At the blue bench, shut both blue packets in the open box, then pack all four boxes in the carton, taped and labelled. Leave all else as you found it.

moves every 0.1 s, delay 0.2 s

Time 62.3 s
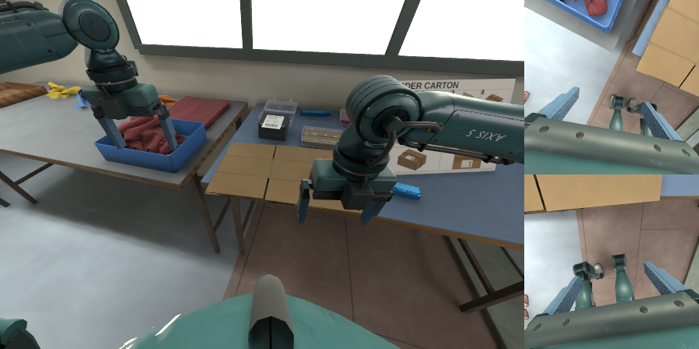C542 R532579304500600501600500497110e606536292 L434562342500600501600500496110e385520285 E502542

hold
R500498500 L500498500
R500492500e500492500 L500492500e500492500
R500484500e500483500 L500483500e500483500
R500477500e500478500 L500477500e500478500
R500474500e499477500 L500474500e501477500
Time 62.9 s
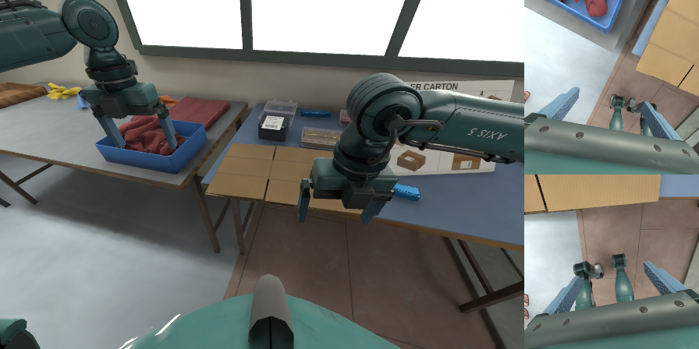C542 R532579304500600501600500497110e606537292 L434561342500600501600500496110e385521285 E502542

R500476500e499478500 L500476500e501479500
R500482500e500482500 L500482500e500482500
R500483500e500482500 L500483500e500482500
R500482500e500482500 L500482500e500482500
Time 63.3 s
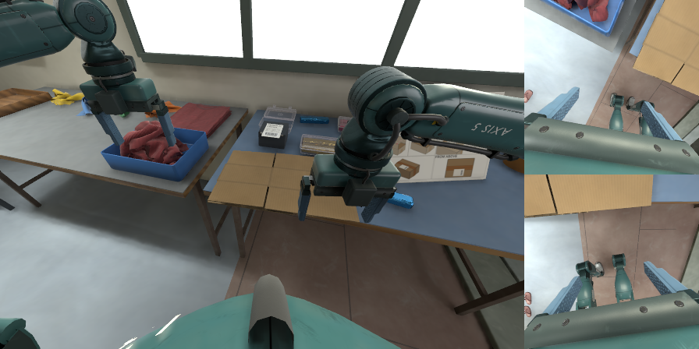C542 R532577304500600501600500497110e606535292 L434560342500600501600500496110e386520285 E502542

R500482500e500482500 L500482500e500483500
R500483500e500483500 L500484500e500483500
R500484500e500484500 L500485500e499483500
R500490500e500486500 L500489500e499485500
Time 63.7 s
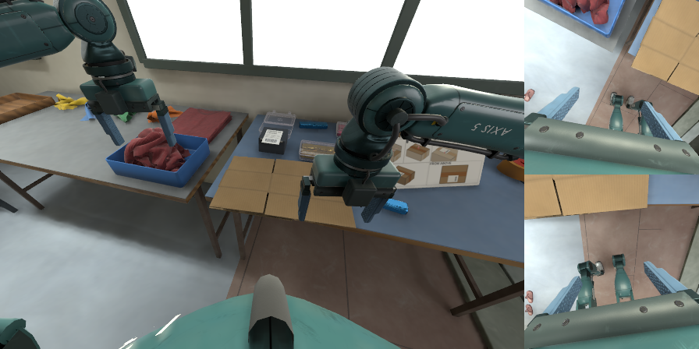C542 R532577304500600501600500497110e606535292 L434560342500600501600500496110e386520285 E502542

R500497500
hold
hold
hold
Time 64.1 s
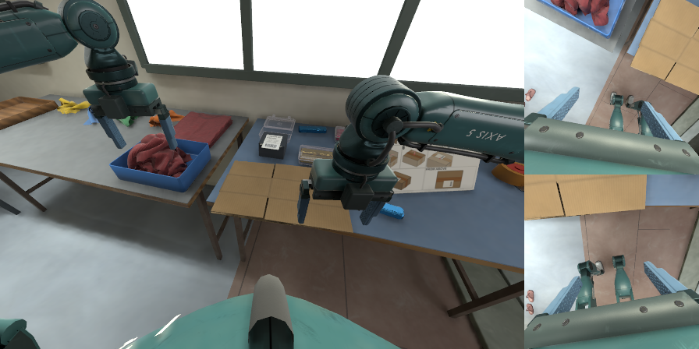C542 R532579304500600501600500497110e606535292 L434562342500600501600500496110e385519285 E502542

R500499500
E495500
E474501
E443501
E409502
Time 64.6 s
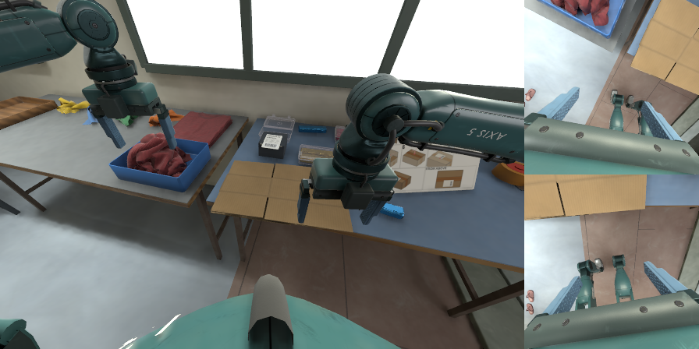C542 R532579304500600501600500497110e606535292 L433562342500600501600500497110e385519285 E502542

E386503
E377503
E387503
E412502
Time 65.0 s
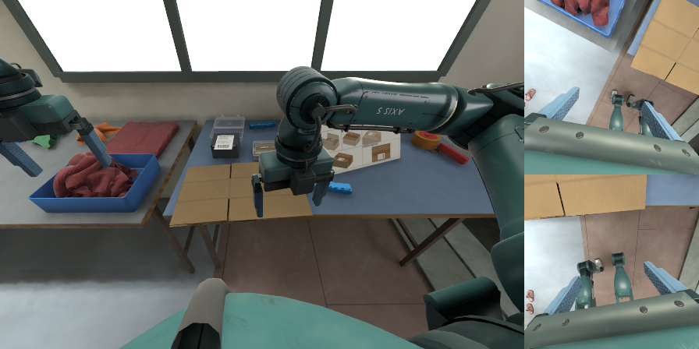C542 R506579311499600501595500530110e580535323 L401561315500600501596500529110e373519245 E483542

E447501
hold
hold
hold
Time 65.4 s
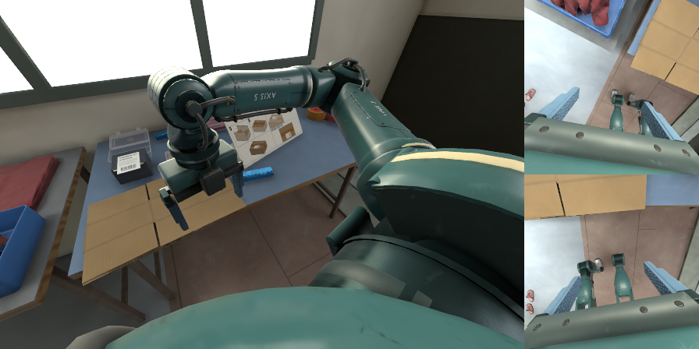C543 R474579307499600500577500564110e537535348 L375561270500600501577500564110e377519196 E460543

hold
hold
hold
R500483499496502499460
R498465498492505498460
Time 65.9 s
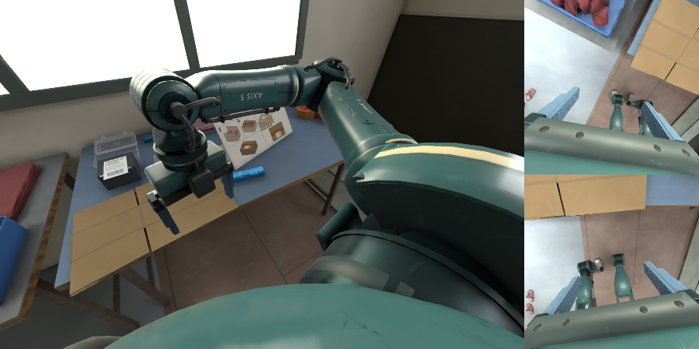C543 R470578306499600500573500568110e531535350 L373561263499600500574500568110e379519189 E457543

R495450499486509497460
R490447502480513496467
R481468510475521499500
R472497519472527503500e515517503
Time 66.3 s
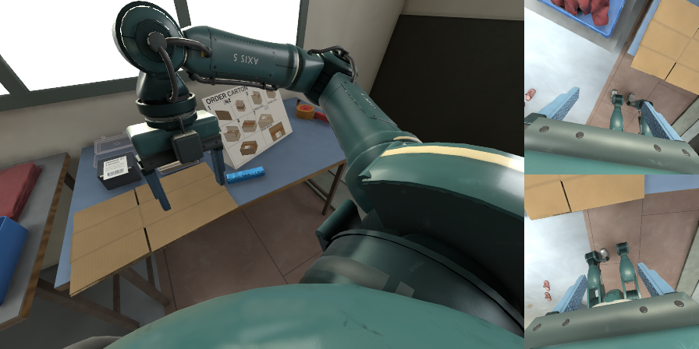C543 R469565305501599488578506562089e531531349 L373561263499600501574500568110e379519189 E457543

R468524525475529507500
R468541528479529509500
R470549529482529510500
R470550530484530511500
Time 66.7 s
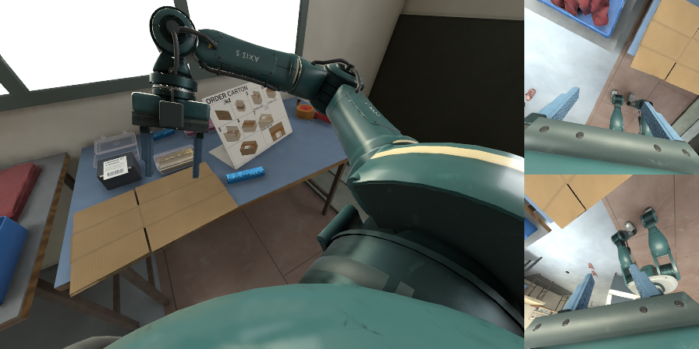C543 R456563314483585450594530518065e536537350 L373561263499600501574500568110e379519189 E457543

R471548531485531511500
R471546533484532512500
R472540534483532512500
R474535535483533512500
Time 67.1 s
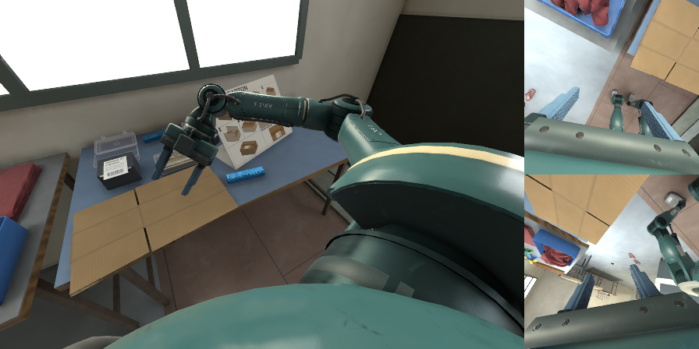C543 R444581326451568446587541473065e546553349 L373561263500600501574500568110e379519189 E457543

R476529536482534512500
R477523537482535513500
R479516538481535513500
R481509538480535513500
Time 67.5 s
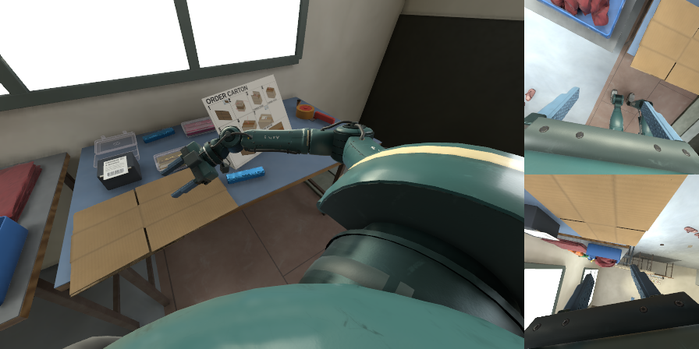C543 R433596341417543463554540426065e552566345 L373561263500600501574500568110e379519189 E457543

R485501537480534512500
R488494535481532512500
R491488533481530511500e489497503
R493482531481529510500e487491506
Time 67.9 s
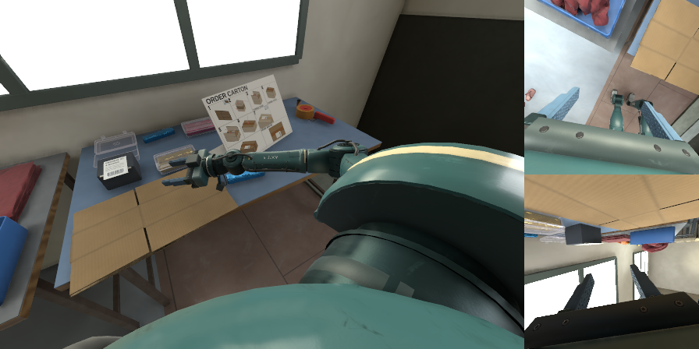C543 R424600360402518507496515401065e551576341 L373561263500600500574500568110e379519189 E457543

R497475530481529510500e486488507
R500472530480529509500e484488507
R504465529479529508500
R508462528478528508500
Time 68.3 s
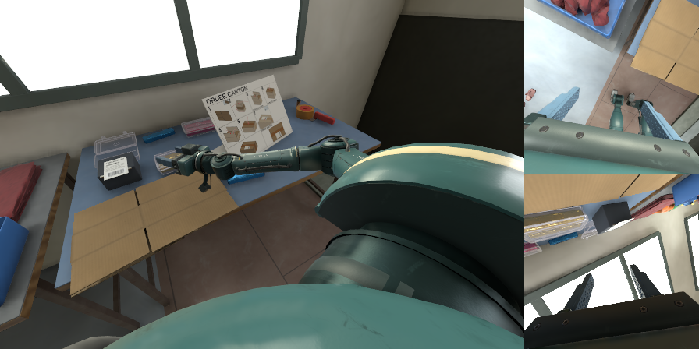C543 R422591374411511545454482413065e546574343 L373562263499600500574500568110e379519189 E457543

R513459526476528507500
R518459524474528506500
R523461520471528505500
R529467517469528504500
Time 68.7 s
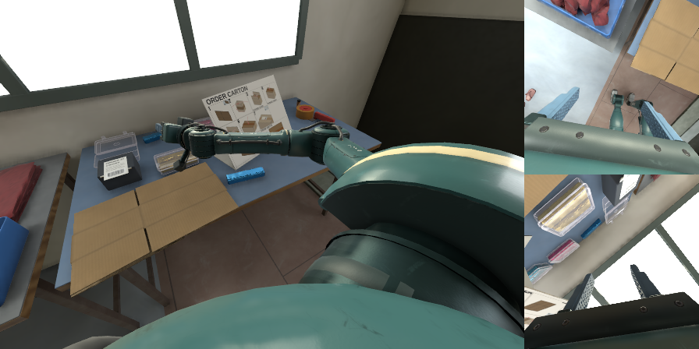C543 R427574386435523573428450452065e539567346 L373562263499600500574500568110e379519189 E457543

R535478513467527503500
R540489509466527503500
R544505504465528502500
R546521501464527501500
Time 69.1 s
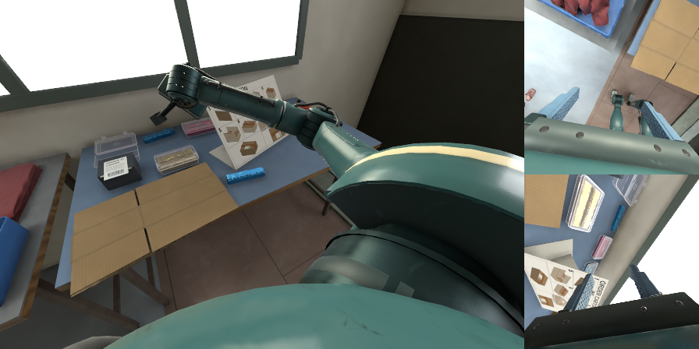C543 R440562393464557574424436512065e532558348 L373562263499600500574500568110e379519189 E457543

R546537499466525500500
R546549497468524498500
R542555496473521498500
R536556495477517498500
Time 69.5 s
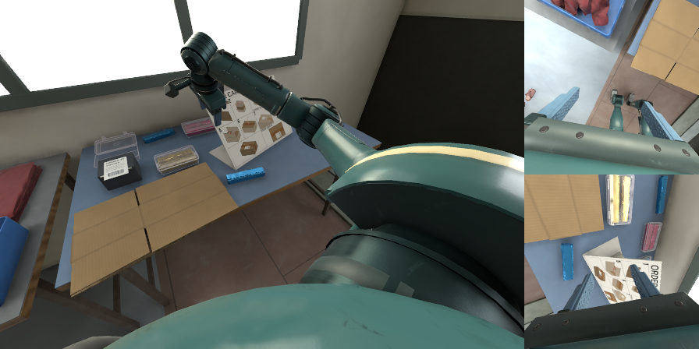C543 R460573393487589544441458568065e532556349 L373562263499600501574500568110e379519189 E457543

R533557495479515498500
R529555495482514498500
R523546496486511498500
R516532497490507498500
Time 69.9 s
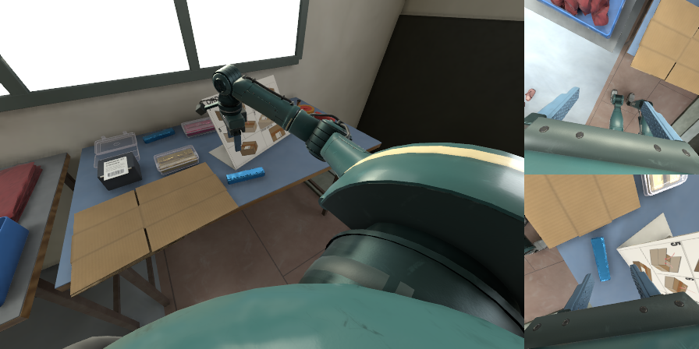C543 R476598390497599512461488591065e538565347 L373562263500600501574500568110e379519189 E457543

R508517498
R502505500
R500500500500500500500
hold
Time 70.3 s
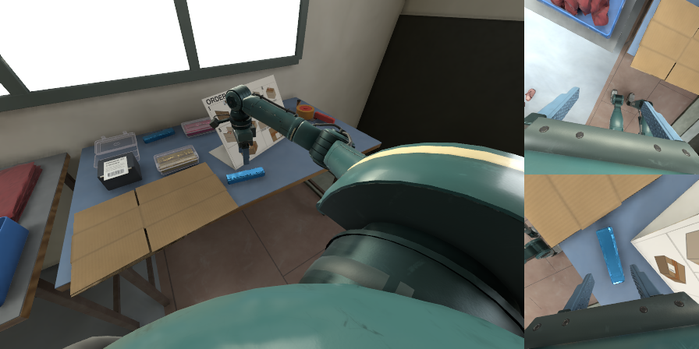C543 R482610389500600500469500595065e541569345 L373562263500600501574500568110e379519189 E457543

R500502500500500500494
R499517501500499500500
R499532501500498500500
R499533500500498500500
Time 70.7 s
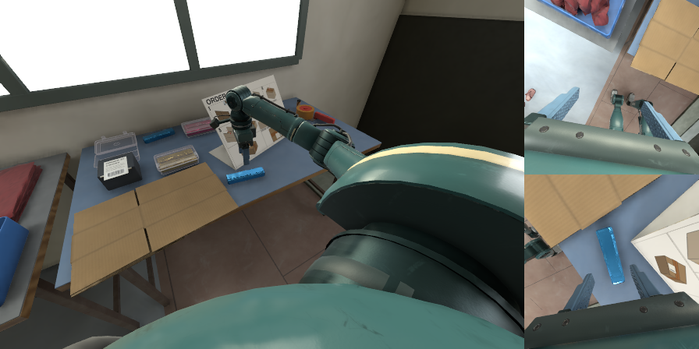C543 R481611390500600500469500595060e541570345 L373562263500600501574500568110e379519189 E457543

R500528500
R499523500
R500520500
R500517500
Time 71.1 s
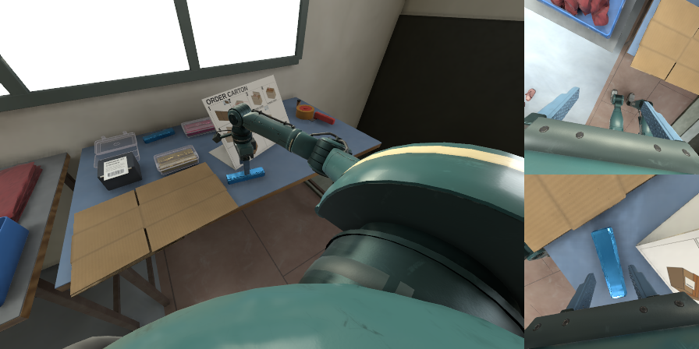C543 R481625390500600499467501595059e540574343 L373562263499600501574500568110e379519189 E457543

R500515500
R500509500
hold
R500500500
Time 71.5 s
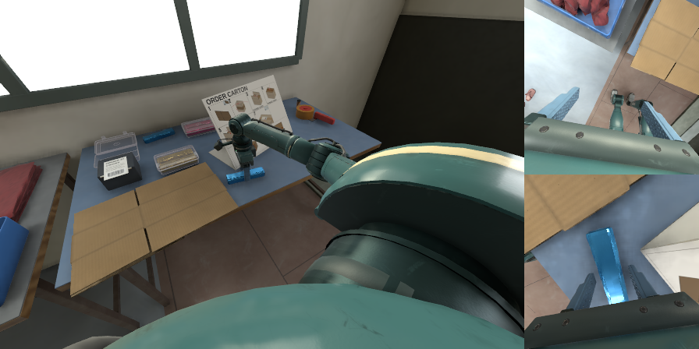C543 R481632389500600500467500595059e539577342 L373562263499600500574500568110e379519189 E457543

R500500500
R500500500500500500496
hold
R500500500500500500496
hold
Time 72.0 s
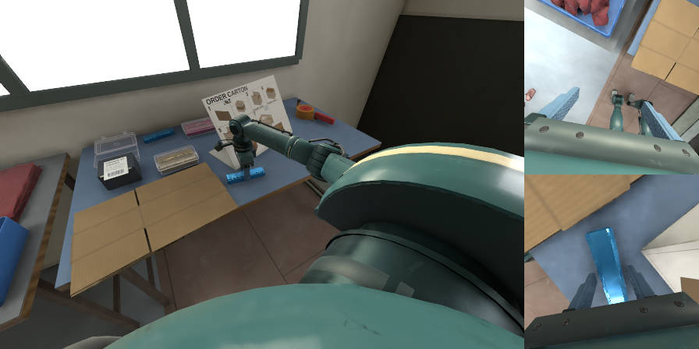C543 R481633390500600500467500594055e539577342 L373562263499600500574500568110e379519189 E457543

R500500500500500500496
hold
R500500500500500500496
hold
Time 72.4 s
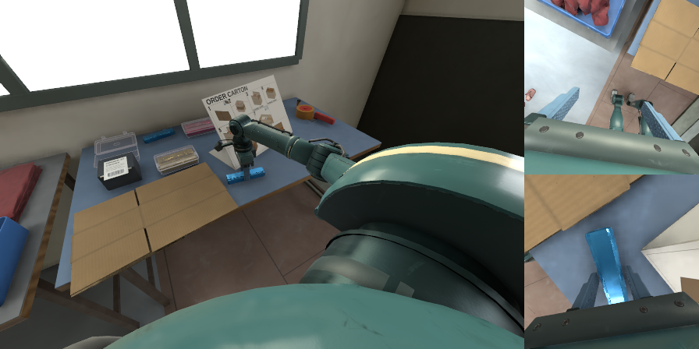C543 R481633390500600500467500594047e539577342 L373562263499600500574500568110e379519189 E457543

R500500500500500500496
hold
R500500500500500500496
hold
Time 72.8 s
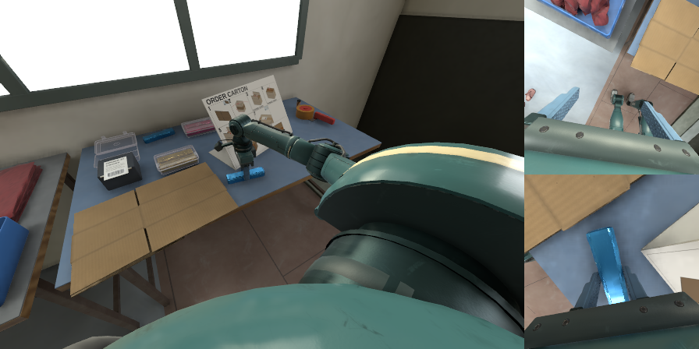C543 R481633390500600500467500594041e539577342 L373562263499600500574500568110e379519189 E457543

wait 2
R500489500
R500477500
R500471500e504487506
R501470499
R506463493
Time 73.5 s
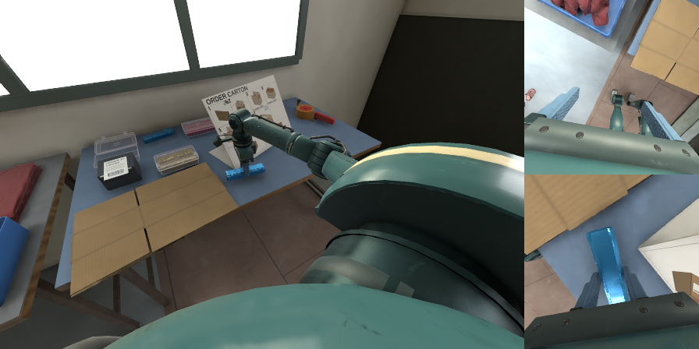C543 R481628389500600500467500594041e540576342 L373562263500600500574500568110e379519189 E457543

R512456486
R515452483
R516451483e522477505
R516451484e523468506
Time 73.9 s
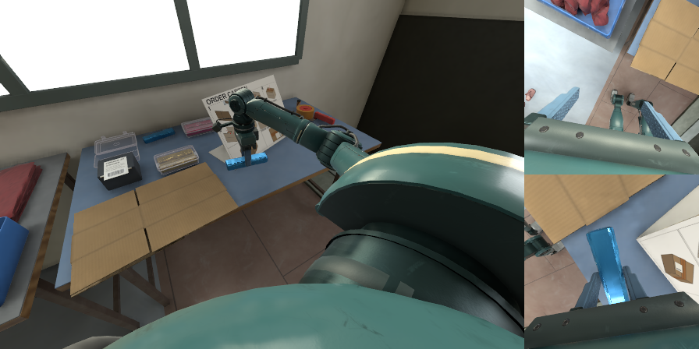C543 R485609385500600500467500595041e545570344 L373562263500600500574500568110e379519189 E457543

R515453484e520466505
R512462486e517472502
R509474490e511480501
R505486495e506489500
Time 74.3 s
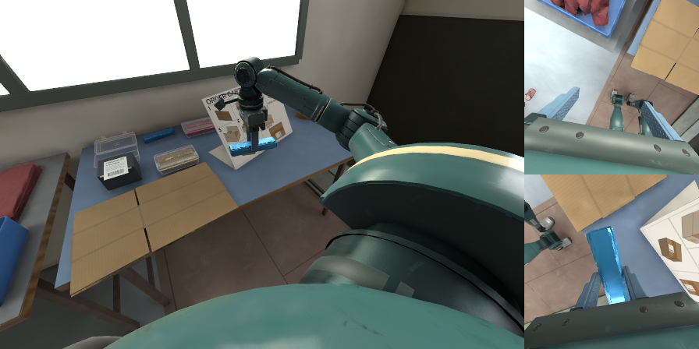C543 R491588379500600501467499594041e555558346 L373561263500600500574500568110e379519189 E457543

hold
hold
hold
hold
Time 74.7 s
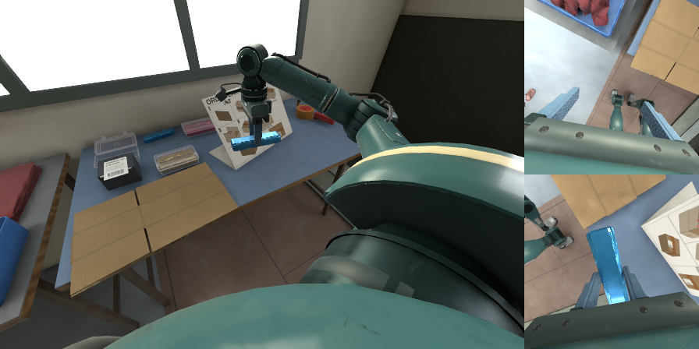C543 R493583377500600500467500594041e558552346 L373562263499600500574500568110e379519189 E457543

B504499506
B510496517
B517494530
B524492540
B531490550
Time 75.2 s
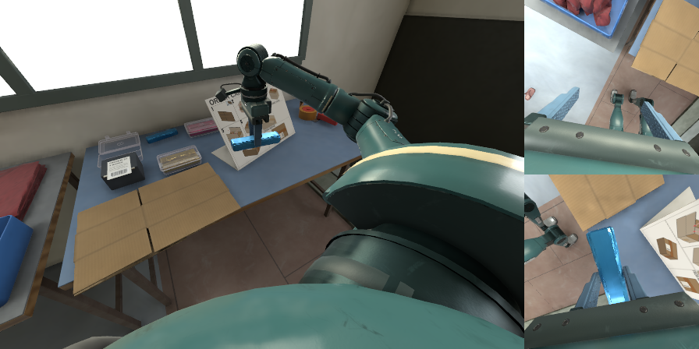C543 R493583377500600500467500594041e558553347 L373561263499600501574500568110e379519189 E457543

B536489559
B540488566
B543487571
B544487574
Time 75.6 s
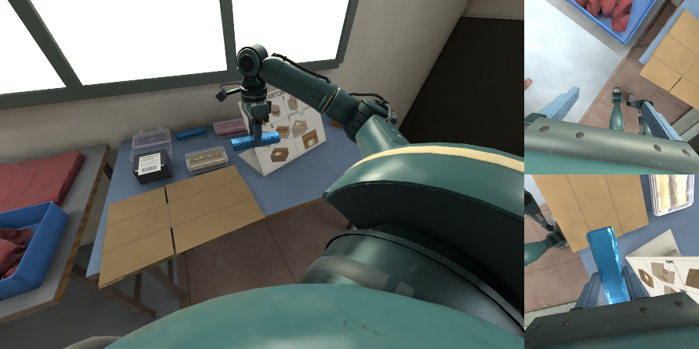C543 R493583377500600500467500594041e558553346 L373562263499600501574500568110e379519189 E457543

B546487577
B545487576
B544487573
B541488569
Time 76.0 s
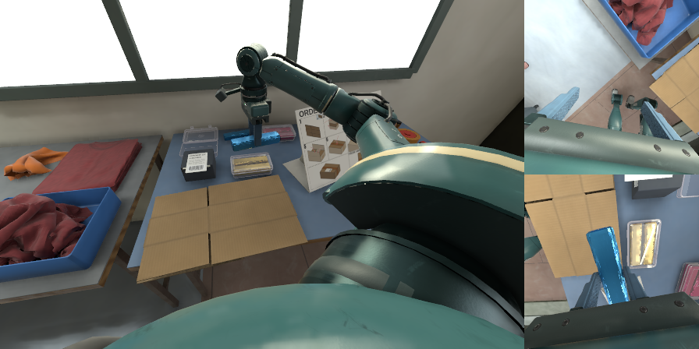C543 R493583377500600500467500594041e558553346 L373562263499600501574500568110e379519189 E457543

B537489561
B532490554
B526491545
B520493535
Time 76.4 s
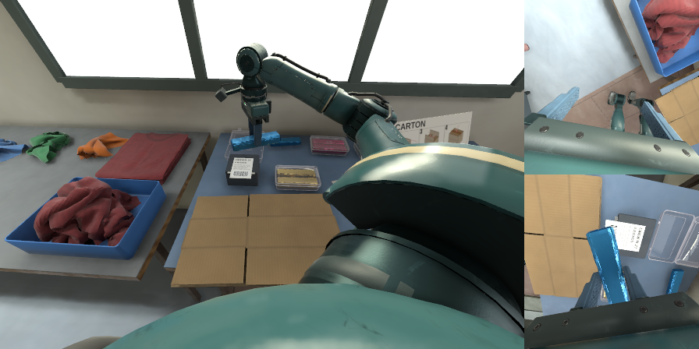C543 R493583377500600500467500594041e558553346 L373562263500600501574500568110e379519189 E457543

B514495523
B507498510
hold
hold
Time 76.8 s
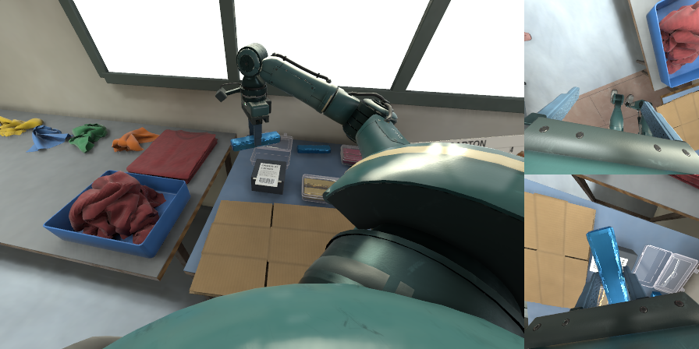C543 R493583377500600500467500594041e558553346 L373562263500600500574500568110e379519189 E457543

hold
hold
hold
R500503500e500503500 L500503500e500503500
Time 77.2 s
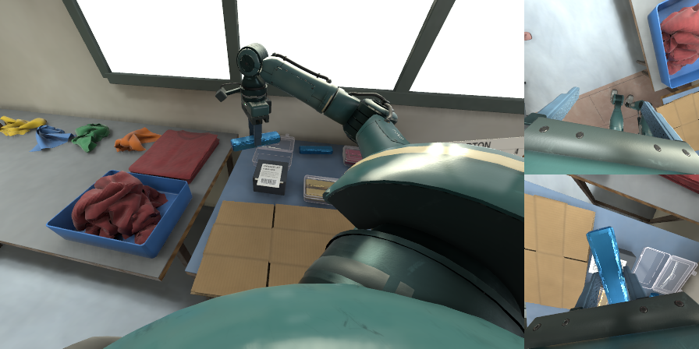C543 R493583377500600500467500594041e558553346 L373562263500600500574500568110e379519189 E457543

R500510500e500510500 L500510500e500510500
R500518500e500518500 L500518500e500518500
R500523500e501522500 L500524500e500523499
R500526500e501523500 L500526500e499524499
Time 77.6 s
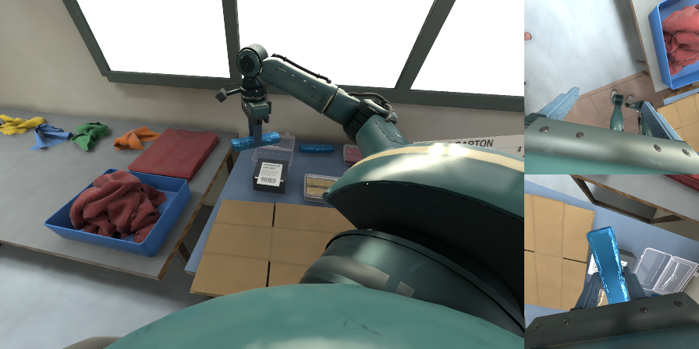C543 R493584377500600500467500594041e558552346 L373562263499600500574500568110e379518189 E457543

R500524500e501522500 L500525500e499522499
R500519500e500519500 L500520500e500519500
R500516500e500518500 L500516500e500518500
R500511500e499516501 L500511500e501516501
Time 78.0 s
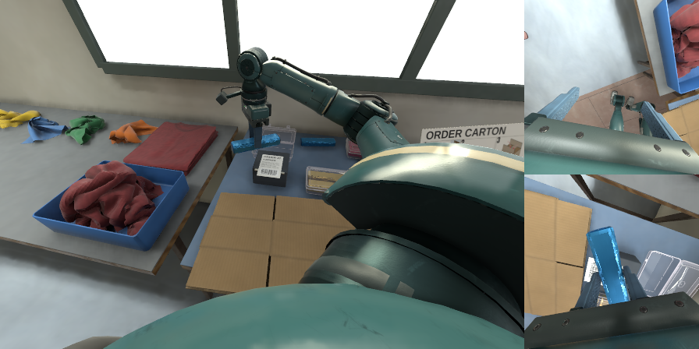C543 R493585377500600500467500594041e558553346 L373564263499600501574500568110e379520189 E457543

Re498508501
hold
hold
hold
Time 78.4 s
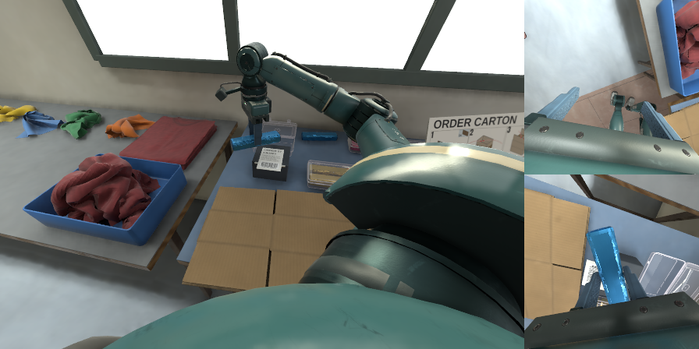C543 R493583377500600500467500594041e558553346 L373561263500600501574500568110e379519189 E457543

R500501500
R502501505501502500500
R505502518502506501500e503494500
R509504532503510501500e501491501
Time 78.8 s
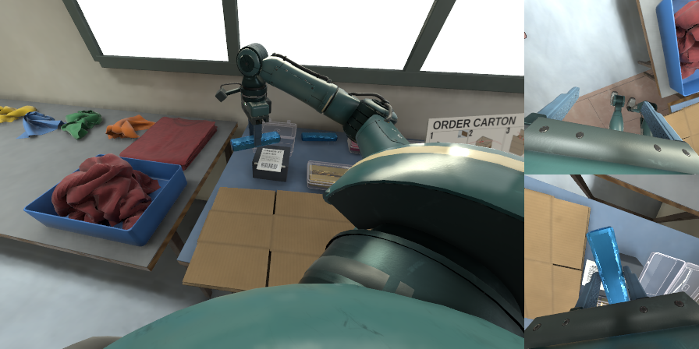C543 R493583377500600500467500595041e558553346 L373562263499600500574500568110e379519189 E457543

R514505544504514501500
R517507551505516501500
R520509553506517501500
R522510551506517500500
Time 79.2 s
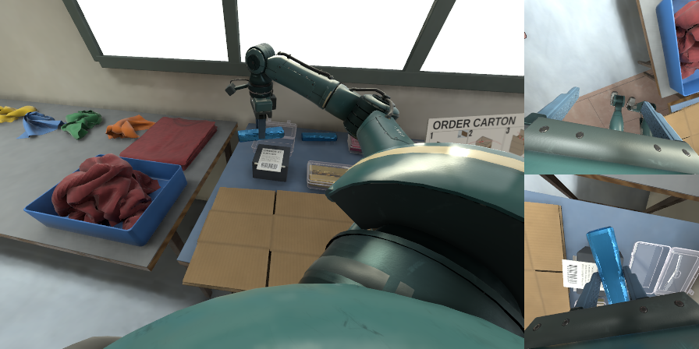C543 R498585393499600505484495599041e558550347 L373562263499600501574500568110e379519189 E457543

R523511549505516500500
R522510544504515500500
R517508532503511499500
R511505519503507499500
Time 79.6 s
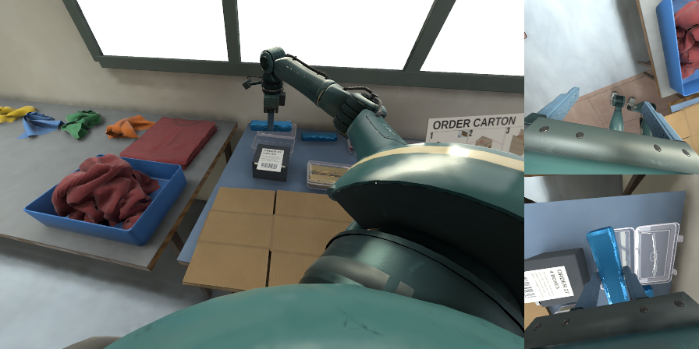C543 R508590414500599511509489599041e552550348 L373562263499600501574500568110e379519189 E457543

R505503509
hold
hold
R500511501498501492500
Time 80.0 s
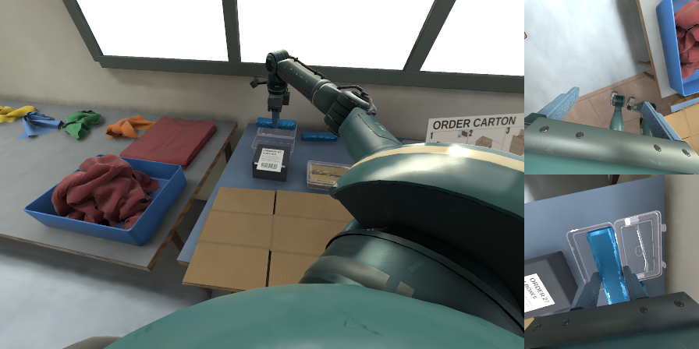C543 R512592422502599514518486597041e547549349 L373562263499600500574500568110e379519189 E457543

R500522502497501485500
R499525502497501485500
R500524502498501488500
R499521501
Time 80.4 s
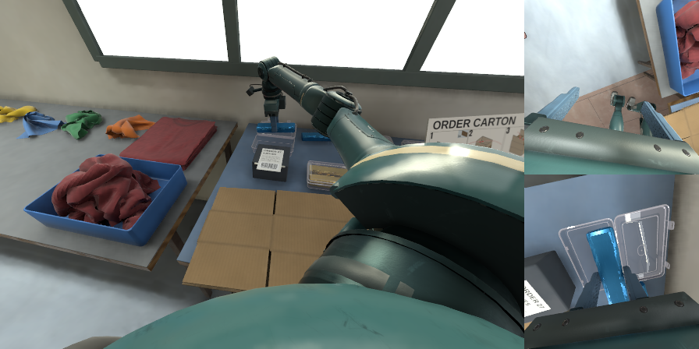C543 R512597422513598511517487598041e540550350 L373562263499600500574500568110e379519189 E457543

R497516501501500500500
R497512501501500505500
R496508501502500508500
R497506500502500509500
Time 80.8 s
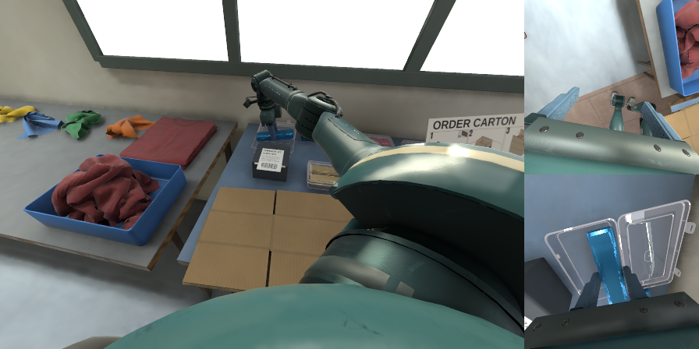C543 R511606423523597509517486598041e530552349 L373562263499600500574500568110e379519189 E457543

R500505500502500509500
R501503500501500506500
hold
hold
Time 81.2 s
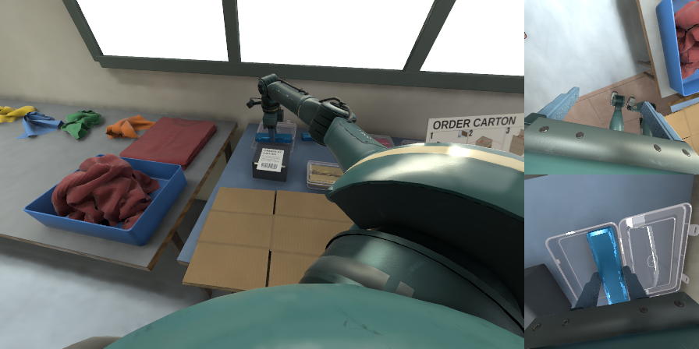C543 R510610423510599513519486597041e538555349 L373562263500600500574500568110e379519189 E457543

hold
hold
hold
R500500500500500500510
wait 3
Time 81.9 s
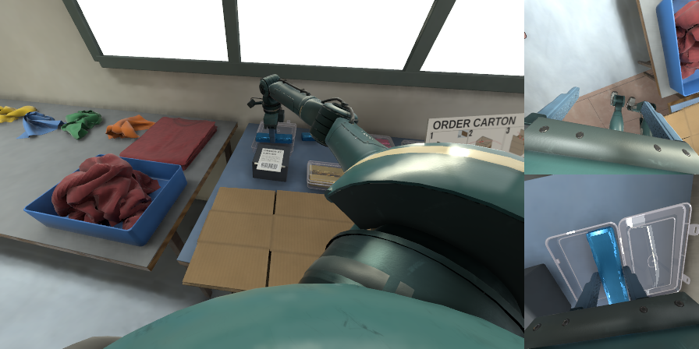C543 R510610423509599512519486597041e540555349 L373562263500600500574500568110e379519189 E457543

hold
hold
R500491500
R500481500
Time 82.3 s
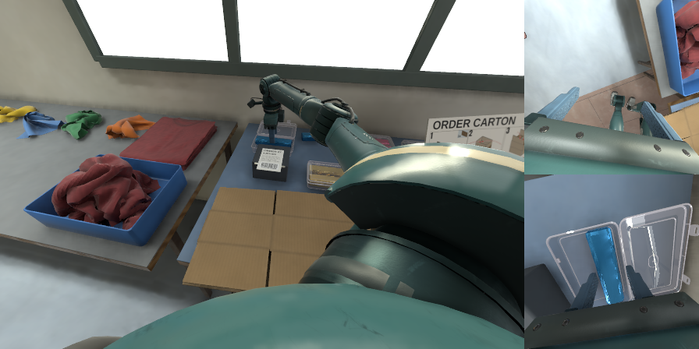C543 R510610423509599512519486597051e540555349 L373562263499600500574500568110e379519189 E457543

R500477500
R503479499499500503514
R516486498494500515500
R531492498490500526500
